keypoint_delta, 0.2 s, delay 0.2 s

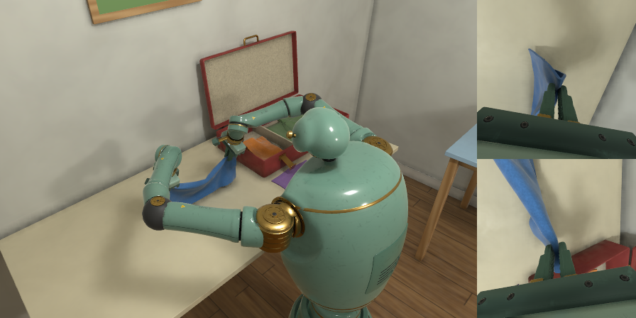R -80 885 1282, -25 92 31, -59 -40 70, 11. L -322 885 1079, -26 92 30, -58 -39 71, 8. Base. Camera 1037, -2 57 82, 100 4 0

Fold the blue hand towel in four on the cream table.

R517521479488494515494494507 L517521478494494508488493516 B500500500
